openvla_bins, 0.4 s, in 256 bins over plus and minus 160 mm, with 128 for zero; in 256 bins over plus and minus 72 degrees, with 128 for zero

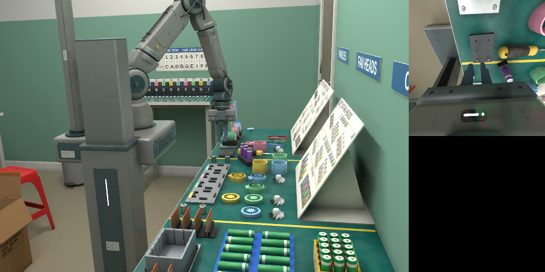R 74 12 1627, 0 100 2, 99 0 -16, 16. Base. Camera 1285, -4 -97 -24

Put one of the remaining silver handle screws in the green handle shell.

129 138 129 128 129 129 37 128 128 128
